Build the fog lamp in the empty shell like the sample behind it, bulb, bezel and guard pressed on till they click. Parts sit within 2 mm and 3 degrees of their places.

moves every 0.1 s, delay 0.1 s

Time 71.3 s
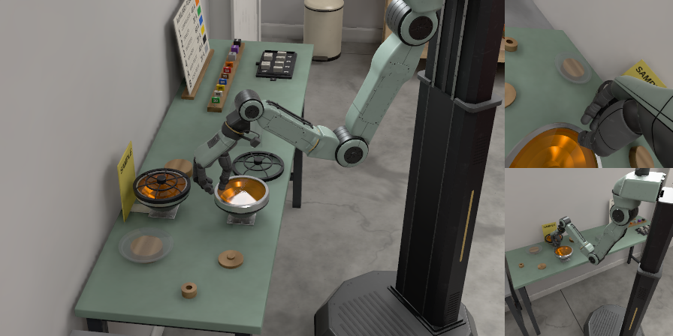C534 R470822715507600503403508477015t519538648i527572650m505572649r484568645e566807741

R514496502499500502500t500489500i500512500m500512500r500515500
R515498502t500489500i500512500m500512500r500513500
R515500502499500502500t500488500i500511500m500512500r500513500
R515500502499500502500t500488500i500511500m500511500r500513500
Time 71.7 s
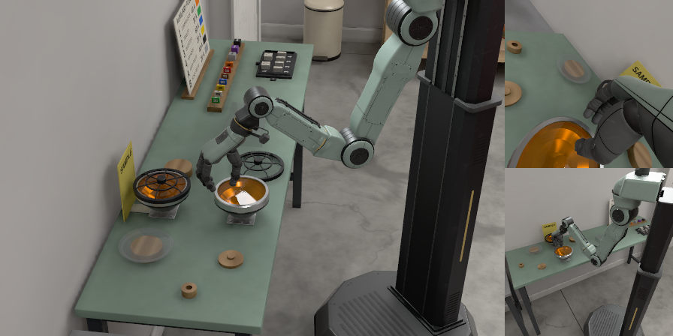C534 R476820715504600502403505477043t519525648i527587650m505587649r484587646e572809742

R514500502499500502500t500488500i500511500m500511500r500512500
R515500502499500502500t500489500i500511500m500511500r500511500
R515500502500500502500t500489500i500511500m500511500r500511500
R515500502500500502500t500489500i500511500m500511500r500511500
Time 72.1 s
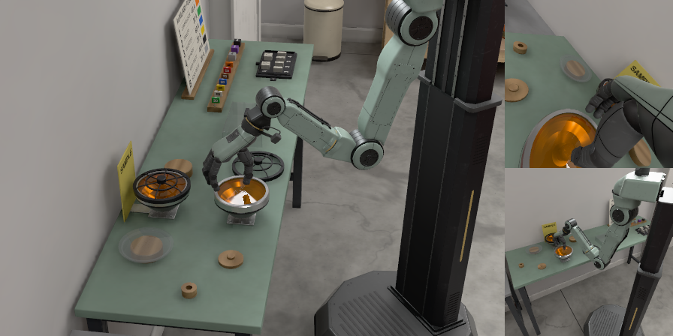C534 R482820716501600500403501477072t519510648i527602650m505602650r484602646e579812743

R514501502499500502500t500488500i500511500m500511500r500511500
R513500502t500488500i500511500m500511500r500511500
R508500502t501489499i500507501m500511500r500511500
Rt501490498i500508499m500511499r500511499
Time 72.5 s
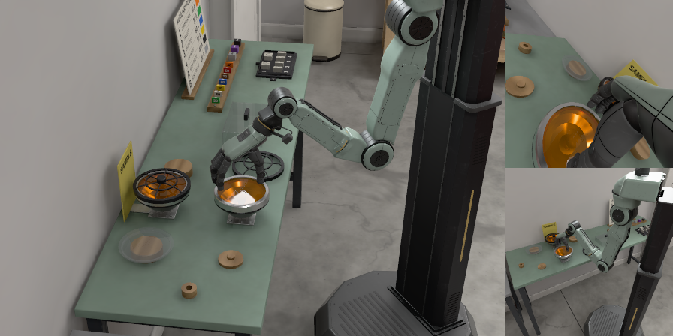C534 R488820717497600500403497477101t519495648i527616650m505616650r484616646e587813745

Rt500490497i500510497m500511498r500511497
Rt500493497
hold
R501503500i500502499
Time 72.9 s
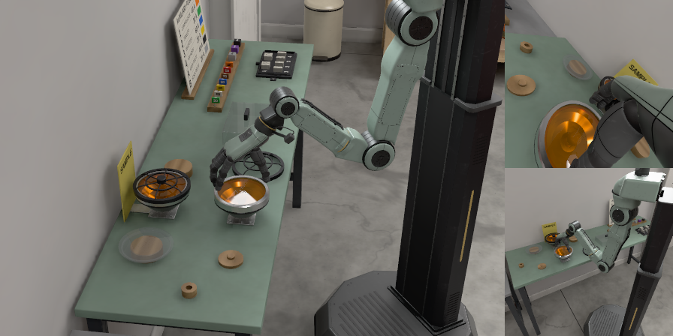C534 R489821717498600500403498477115t519483646i528628648m505629648r484630643e587813745

R501512499
R500518499
R500515500
R500512500
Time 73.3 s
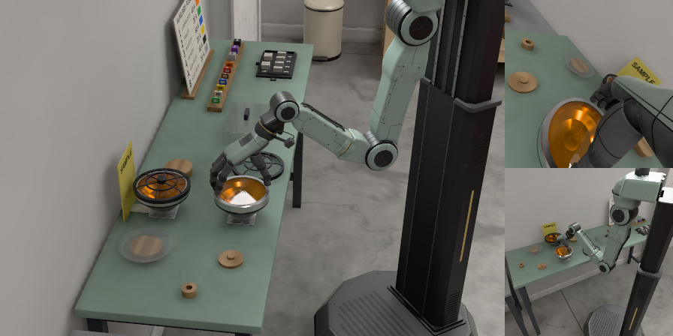C534 R489825717498600500403498477115t520483645i528630647m505630648r484631643e589814746

R501512500500499500500
R500515500
R500518500t500501501
R500519500m501500501
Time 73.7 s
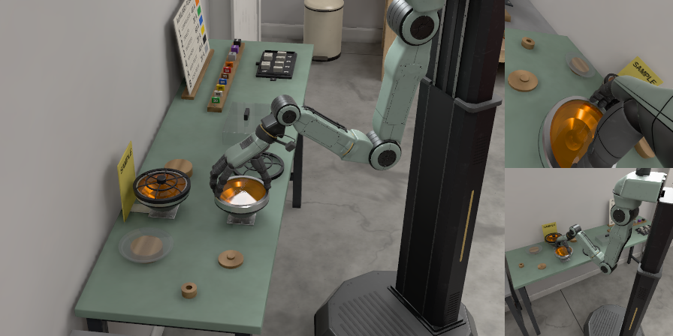C534 R489827717496600499403496476115t520482644i528630647m505630647r484631643e591814746

hold
R501517501
R501511501t500503501m501502501
R501504500t500503501
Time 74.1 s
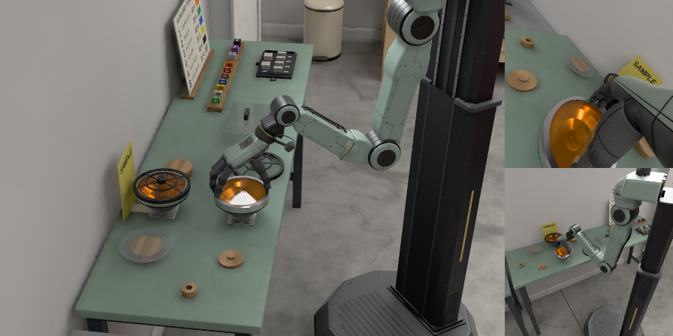C534 R489827717497600500403497476115t520481645i528630647m505629647r484631643e590814746

R501496500t500503501
R500487500
R500479500t499501500
R501478500t499499500m499499500
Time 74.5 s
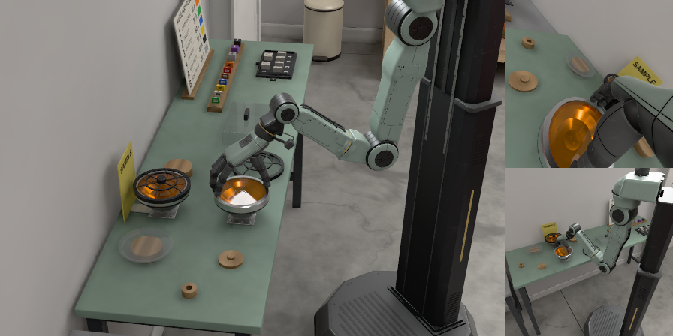C534 R489824717498600500403498476115t520484646i528630647m506631648r484631643e589814746

R500482500
R500488500
R500494500
hold
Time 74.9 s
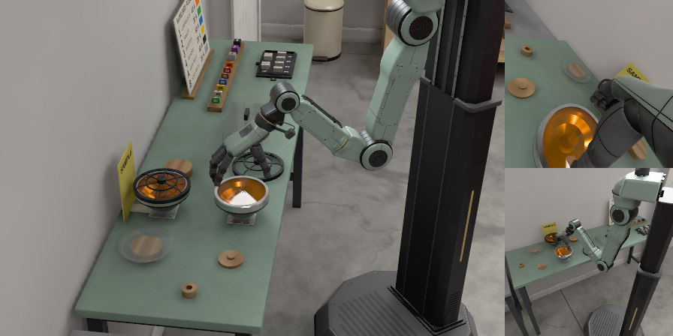C534 R489816717497600500403497476115t519483646i528630647m505631648r484631643e585813745

hold
hold
Ri499500500m500495500r500499500
Rt500501501i496498501m500474497r500481502
Rt500503501i494497501m501435476r500445492
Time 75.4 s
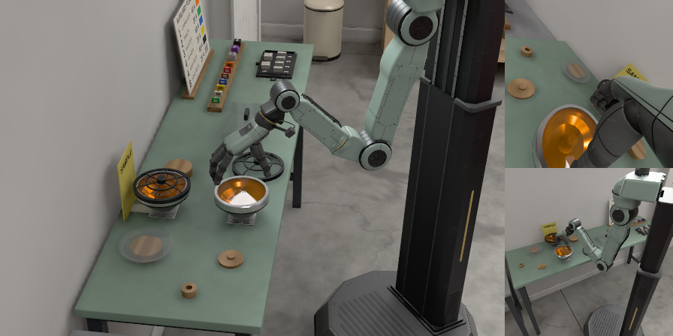C534 R489816717498600500403498476115t519483646i527630647m505627648r484630643e584813744

Rt501504502i494496502m502433457r502423459
Ri496497501m503456451r502441439
Rt500502501m502484470r503474449
Rr501496479
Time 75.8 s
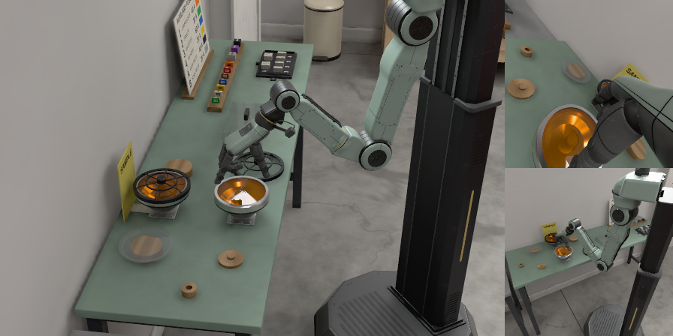C534 R489816717498600500403498476086t520487647i521626648m507557607r485552606e584813744

Rm500498492r501499493
R500500501t500505501i500499500r500500496
R502502512500503500500t500509501i500496501
R504504527500506500500t500511501i499493501
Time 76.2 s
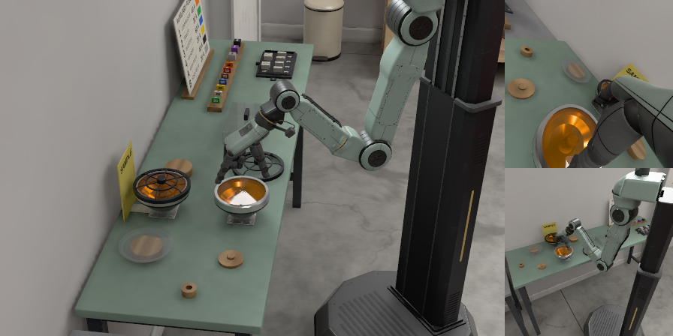C534 R489816717498600500403498476081t519488648i520625648m508553591r487548581e584813744

R506507539500511500500t500511500i500491501
R508508545500515500500t500511500i500489501
R508508545500517499500t500511500i500490500
R508507542500518499500t500511500i500489500
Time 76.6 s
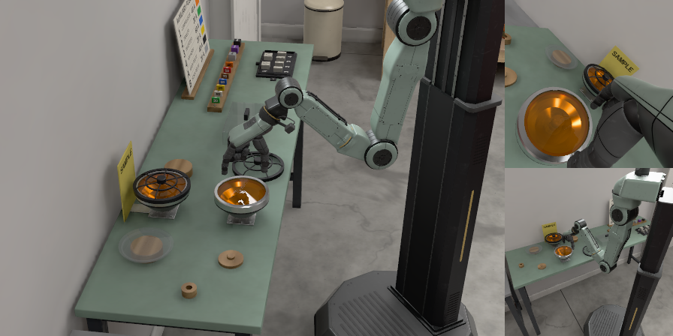C534 R492819732498600499400498491062t520502649i520614650m508553589r487548580e591814748

R507507540501518499500t500511500i500489500
R506507538501518500500t500511500i500489500
R506507537501518500500t500510500i500489500
R507507538501518499500t500509500i500489500
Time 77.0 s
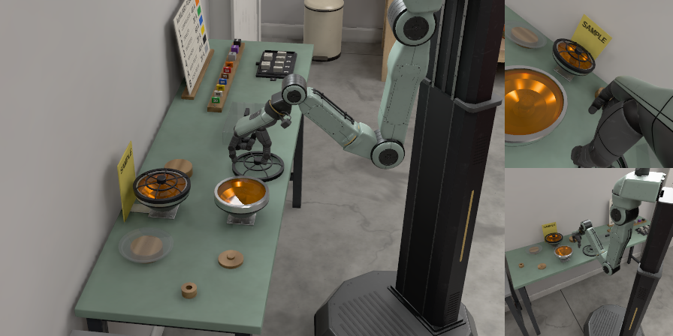C534 R495822750498600499402499518041t520516649i520600650m508553589r487548580e597815749

R507507539501518499500t500502500i500494500
R506508540501518499500t500506499i500491499m500500499r500500499
R507511543501518499500t500498500i500499500m500500501r500501500
R508514546501517499500t500501500i500497500m500500501
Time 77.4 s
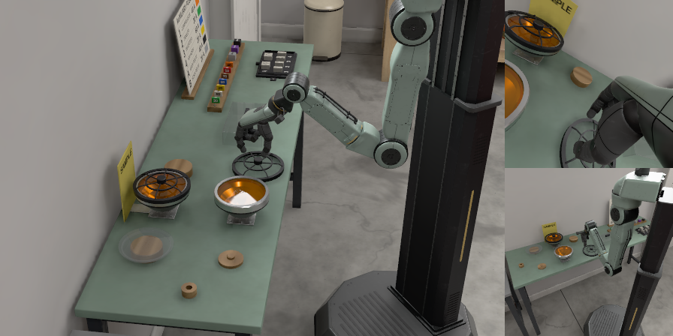C534 R499825767499600499410500544029t520523649i520590650m508552589r487548580e599815750

R506518538501513500500t500506499i500493499m501500500
R504522525501508500500t502523495i503477495m500500497r500500497
R502516513501504500500t500501500i499500500m500501500r500499500
Rm500500501
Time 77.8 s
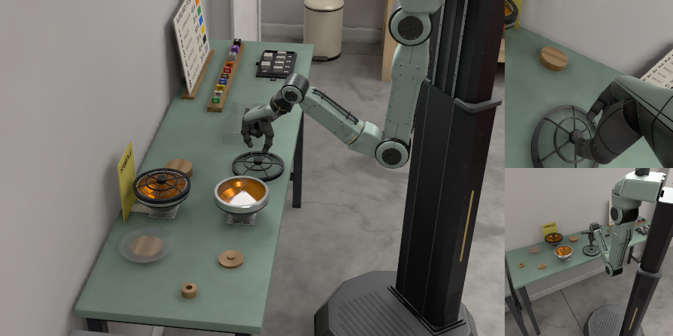C534 R502833783500600499420501561015t520531647i521580648m508552589r487549579e602815750

Rm500500502r500500502
hold
R500501500
R500508500
